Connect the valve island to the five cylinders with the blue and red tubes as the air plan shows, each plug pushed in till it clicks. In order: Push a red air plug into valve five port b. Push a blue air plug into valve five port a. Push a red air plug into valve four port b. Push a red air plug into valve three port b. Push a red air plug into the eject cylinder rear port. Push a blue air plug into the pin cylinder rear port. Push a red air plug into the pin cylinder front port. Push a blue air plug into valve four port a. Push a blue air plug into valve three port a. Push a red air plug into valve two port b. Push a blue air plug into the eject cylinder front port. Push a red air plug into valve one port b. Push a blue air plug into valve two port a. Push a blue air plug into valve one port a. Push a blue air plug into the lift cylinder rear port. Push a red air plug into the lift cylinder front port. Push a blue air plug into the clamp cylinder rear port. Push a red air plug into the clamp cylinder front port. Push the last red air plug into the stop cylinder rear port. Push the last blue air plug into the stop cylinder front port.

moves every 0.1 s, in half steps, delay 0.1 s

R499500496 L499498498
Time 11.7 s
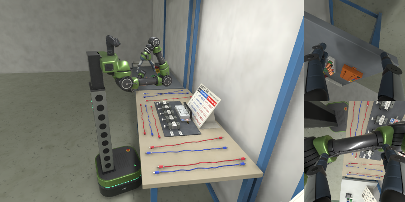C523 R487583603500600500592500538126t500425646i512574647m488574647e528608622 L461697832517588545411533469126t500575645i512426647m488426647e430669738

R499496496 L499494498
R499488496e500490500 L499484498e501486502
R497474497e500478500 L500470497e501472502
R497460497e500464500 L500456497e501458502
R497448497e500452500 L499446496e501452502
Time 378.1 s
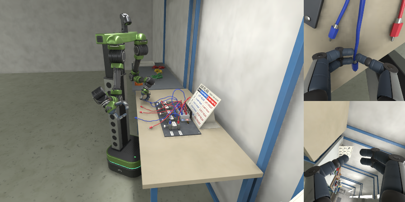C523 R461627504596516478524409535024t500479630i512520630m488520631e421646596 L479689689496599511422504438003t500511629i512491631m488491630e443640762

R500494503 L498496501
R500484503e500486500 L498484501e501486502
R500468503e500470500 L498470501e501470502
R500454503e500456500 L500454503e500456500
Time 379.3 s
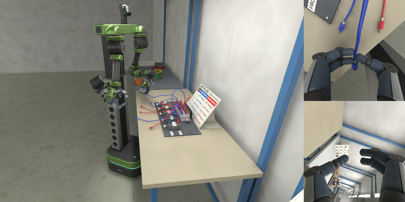C523 R460607504596516478524409535024t500479630i512520630m488520631e421628595 L479668688496599511422504438003t500511629i512491631m488491630e443623762

R500450503e500450500 L500452503e500450500
R500450503e500450500 L500450503e500450500
R500450503e501450502 L500452503e500450500
R500458503e501452504 L500460503e498448501
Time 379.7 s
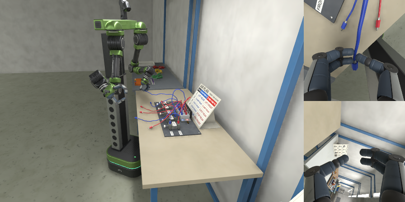C523 R460598504596516478524409535024t500479630i512520630m488520631e421619595 L479659689496599512422504438003t500511629i512491631m488491630e443614762

R500472503e501462507 L500474503e500460503
hold
hold
hold
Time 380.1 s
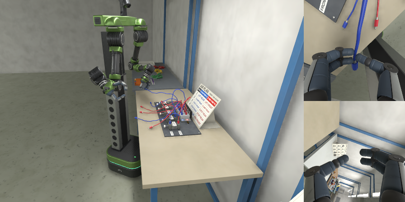C523 R460594504596516478524409535024t500479630i512520630m488520631e421612596 L479655689496599512422504438003t500511629i512491631m488491630e443606762

hold
hold
hold
hold
hold
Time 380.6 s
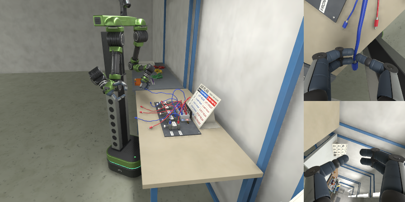C523 R460594504596516478524409535024t500479630i512520630m488520631e421612596 L479655689496599512422504438003t500511629i512491631m488491630e443606762

hold
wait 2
L510494499492502491500t500496498m500503499
L522490495484502485500t500495498
L532484494476502478500
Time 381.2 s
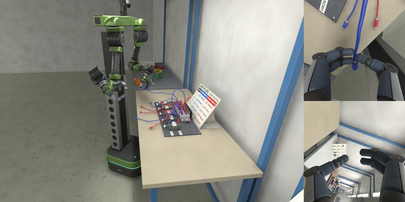C523 R461593504596516478524409535024t500479630i512520630m488520631e421612596 L479655688498599511422505438003t500511629i512491631m488491630e443606762

L538482491472502474500
L540480492470502471500
L542480490468502469500
L542480490468502469500
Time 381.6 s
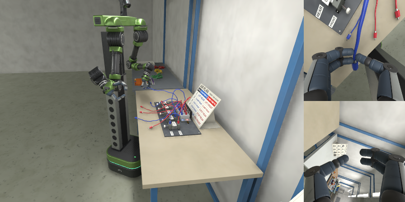C523 R460593504596516478524409535024t500479630i512520630m488520631e421612596 L486652686513599494422506438002t500511629i512491631m488491630e436603765

L542482490468502469500
L542482490468504469500t500495497i500504498
L542482490468504469500
L543482492470502468500
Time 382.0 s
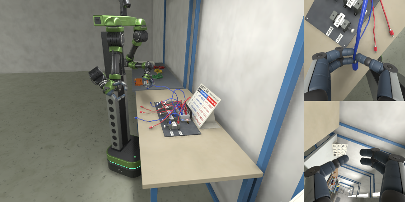C523 R460593504596516478524409535024t500479630i512520630m488520631e421612596 L494649684530592475422509438002t500511630i512491631m488492630e425597764

L540484492471502469500
L534486494475502474500
L527488495480502480500
L517492498488500489500
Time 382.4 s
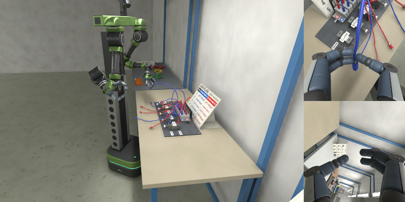C523 R460593504596516478524409535024t500479630i512520630m488520631e421612596 L502645681545579459423512438002t500511629i512491631m488492630e415594757

L508496501493500495500
hold
hold
hold
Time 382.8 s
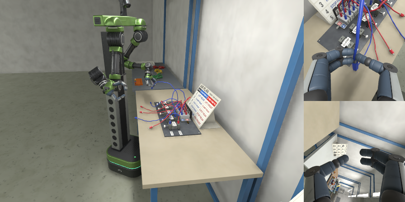C523 R460593504596516478524409535024t500479630i512520630m488520631e421612596 L504644681549575455423512437002t500511630i512491631m488492630e412593753

hold
hold
B500499501
B500497503
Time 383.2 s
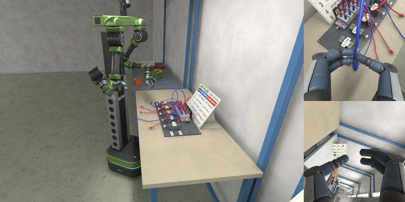C523 R460593504596516478524409535024t500479630i512520630m488520631e421612596 L504644681549574455423512437002t500511630i512491631m488492630e412593753

B500495505
L500500500 B499494506
B499493507
B500491507
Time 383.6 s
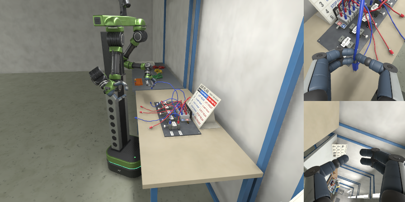C523 R462593503596516479523409536024t500479630i512520630m488520631e422612594 L503644680549575455424512436002t500511630i512491630m488492630e410593751

B500490508
B499490509
B499491510
B499490510
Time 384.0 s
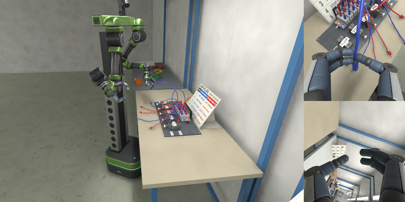C523 R465593500597516481522409536024t500479630i512520630m488520631e422612590 L501645678551575456426512434002t500511630i512491630m488492630e407593747

B499490509
B500491509
B500491509
B500492508
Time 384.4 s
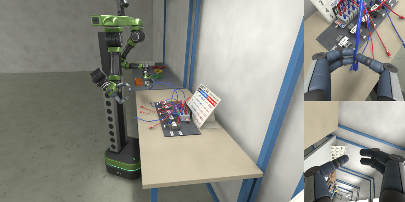C523 R468593497597516484521409537024t500479630i512520630m488520631e423612586 L499644677552574458428512432002t500511630i512491630m488492630e403593742

B499493506
B499495505
B500496504
hold
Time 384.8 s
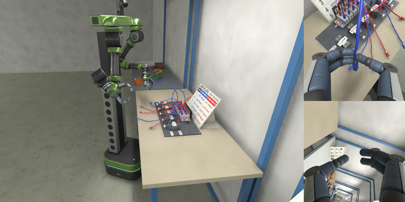C523 R471594495598516486520409537024t500479630i512520630m488520631e423612583 L498645675553575459429512431002t500511630i512491630m488492630e400593739

B500499501
B500499501
B500497502
B499496504
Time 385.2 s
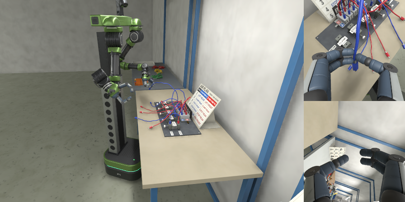C523 R471593495598516487520409537024t500479630i512520630m488520631e424612583 L498645675553575459429512430002t500511630i512491630m488492630e400593738

B499495505
B500493506
B500492507
B499491508
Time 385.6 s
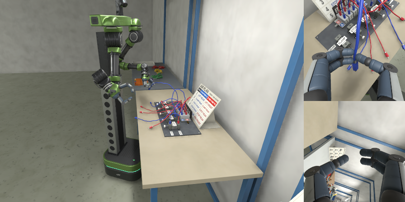C523 R473593493598516488520409538024t500479630i512520630m488520631e424612581 L497644674553574460430512429002t500511630i512491630m488492630e398593736

B499491509
B500490510
B500490510
B499490509
